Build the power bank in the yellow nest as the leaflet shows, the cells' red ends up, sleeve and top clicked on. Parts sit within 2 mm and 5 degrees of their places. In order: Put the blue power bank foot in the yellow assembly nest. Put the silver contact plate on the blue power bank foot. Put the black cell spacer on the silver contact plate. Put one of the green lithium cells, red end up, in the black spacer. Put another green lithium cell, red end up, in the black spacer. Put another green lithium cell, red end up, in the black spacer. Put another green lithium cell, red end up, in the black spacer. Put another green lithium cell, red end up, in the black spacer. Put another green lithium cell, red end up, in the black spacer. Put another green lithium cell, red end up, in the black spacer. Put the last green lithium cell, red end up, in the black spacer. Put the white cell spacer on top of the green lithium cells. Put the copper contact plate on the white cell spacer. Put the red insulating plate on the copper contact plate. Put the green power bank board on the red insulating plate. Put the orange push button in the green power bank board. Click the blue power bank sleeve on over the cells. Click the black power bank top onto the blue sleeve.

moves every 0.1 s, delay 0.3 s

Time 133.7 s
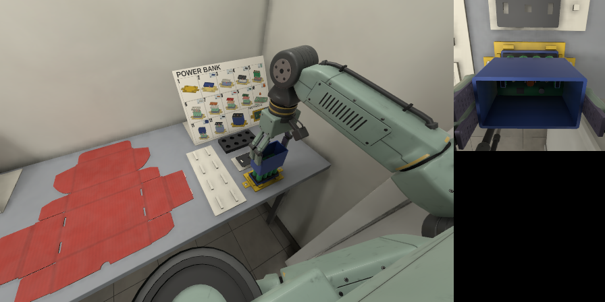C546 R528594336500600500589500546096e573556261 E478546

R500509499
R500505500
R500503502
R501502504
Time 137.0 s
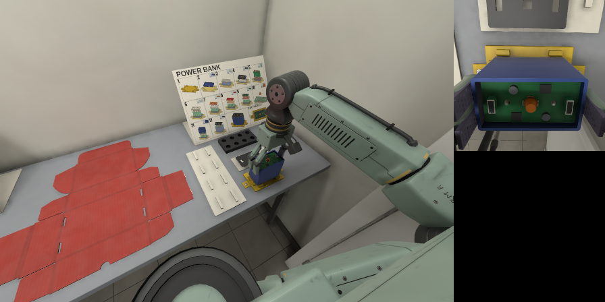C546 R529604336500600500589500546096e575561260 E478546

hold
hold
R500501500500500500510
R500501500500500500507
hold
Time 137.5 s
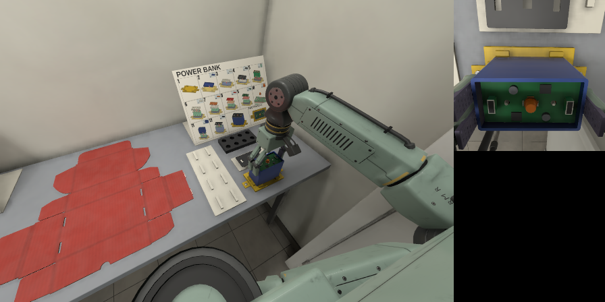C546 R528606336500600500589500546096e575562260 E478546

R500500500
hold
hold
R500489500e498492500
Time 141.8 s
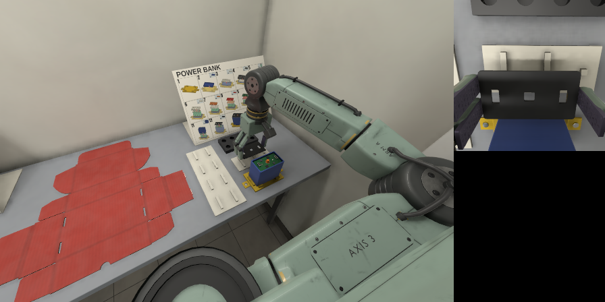C546 R518605354500600501589500545096e569559281 E478546

R519492467e510500465
R516503471
R510510481
R505511492
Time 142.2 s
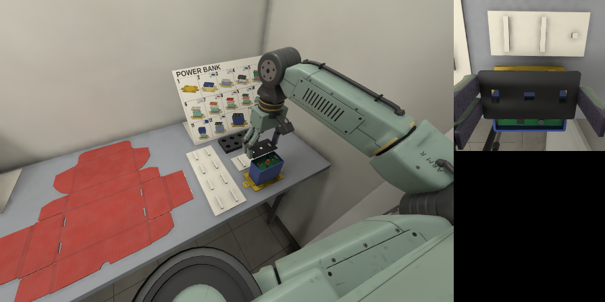C546 R525595343500600501589499546096e571554270 E478546

R502507498
hold
R500500500
hold
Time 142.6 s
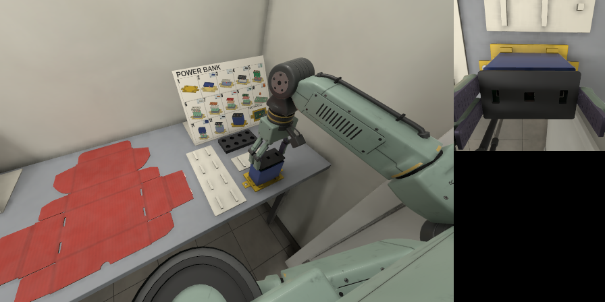C546 R529598336500600501589500546096e574557260 E478546

hold
R500501500
R500503500
R500505500
R500506500
R500505500
hold
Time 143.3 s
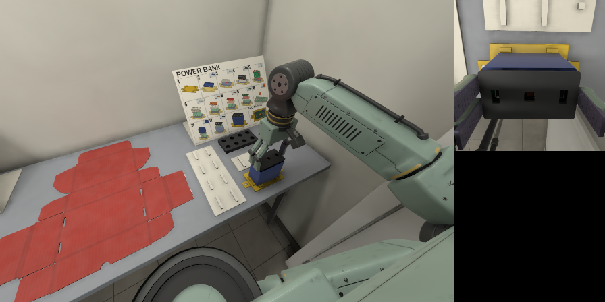C546 R529599336500600501589500546096e574558260 E478546

hold
R500501500500500500510
R500501500500500500506
hold
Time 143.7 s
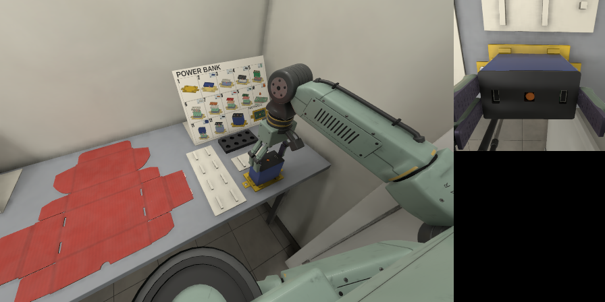C546 R529601336500600501589500546096e574559260 E478546

hold
hold
hold
R500493500
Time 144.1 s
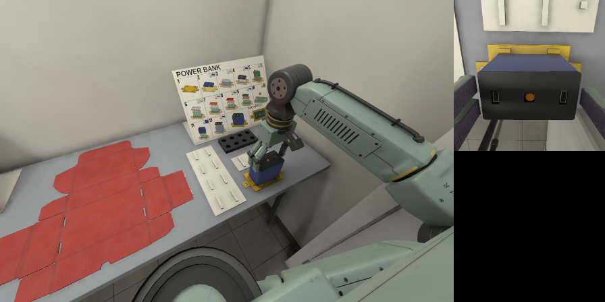C546 R529601336500600501589500546103e574559260 E478546

R500488500500500500478
R500491500
hold
hold
R500501500
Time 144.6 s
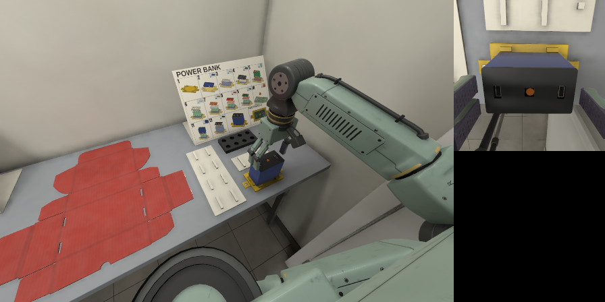C546 R529598336500600501589500546100e574558260 E478546

R500505500
R500510500e501502498
R500512500
R500516500
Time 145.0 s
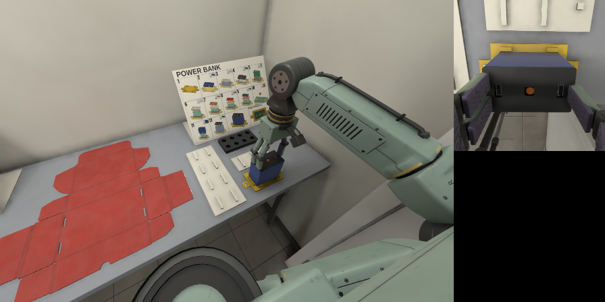C546 R529598336500600501589500546081e574558260 E478546

R500518500499500500500
R500519500
hold
R500517500499500500492
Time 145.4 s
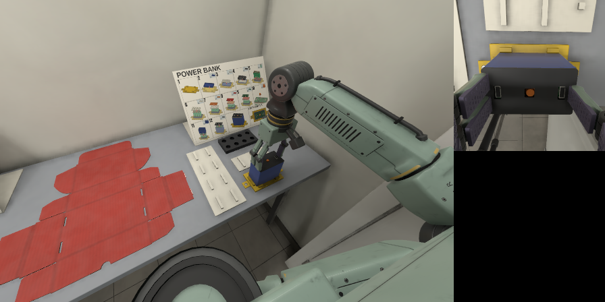C546 R529599336500600501589500546084e574558261 E478546

R500511500
R500505500
R500501500499500500490
R500497500500500500522
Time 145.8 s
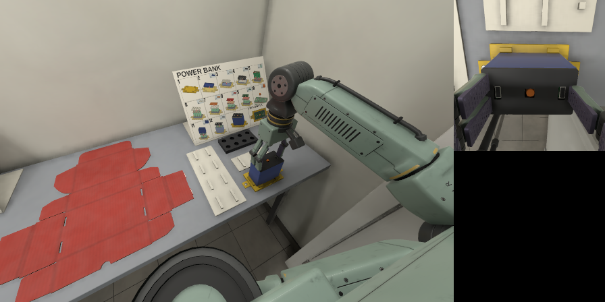C546 R529599336500600501589500546083e574559261 E478546

R500497500
hold
hold
hold
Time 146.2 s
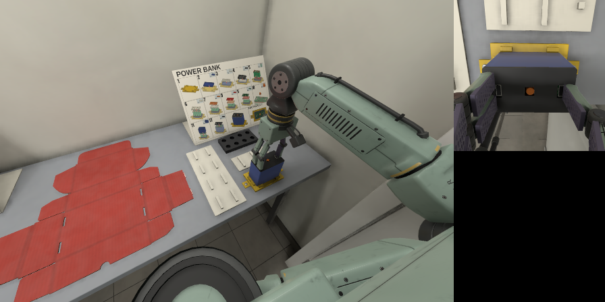C546 R529598336500600500589500546072e574558261 E478546

hold
hold
hold
R500501500
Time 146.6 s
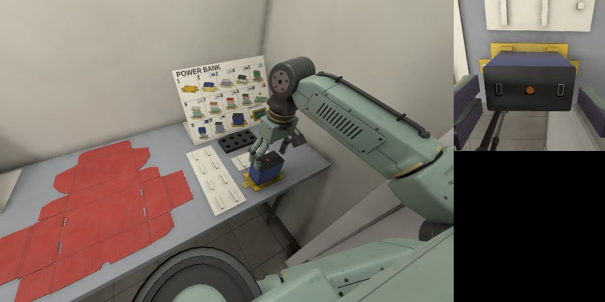C546 R529598336500600500589500546102e574558260 E478546

R500505500e500500499
R500508500e500501499
R500508500e500502500
R500506500
hold
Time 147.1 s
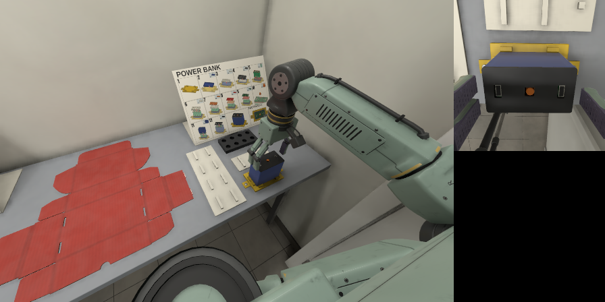C546 R529599336500600500589500546102e574558260 E478546

hold
hold
R500500500500500500489
hold
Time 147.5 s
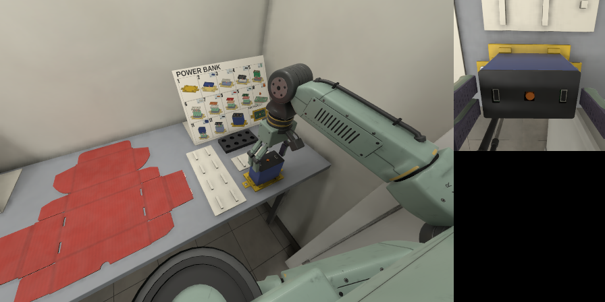C546 R529601336500600500589500546102e574559260 E478546

hold
hold
hold
R500500500500500500492
hold
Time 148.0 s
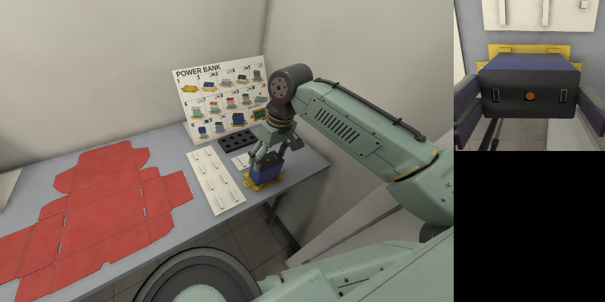C546 R529601336500600500589500546097e574559260 E478546

R500499500
R500498500
R500496500
R500495500
hold
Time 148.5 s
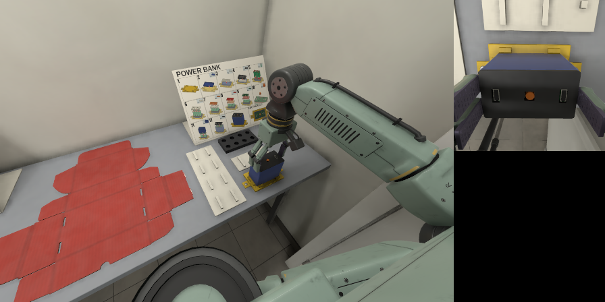C546 R529601336500600500589500546096e574559260 E478546

hold
hold
R500500500
R500502500
R500502500
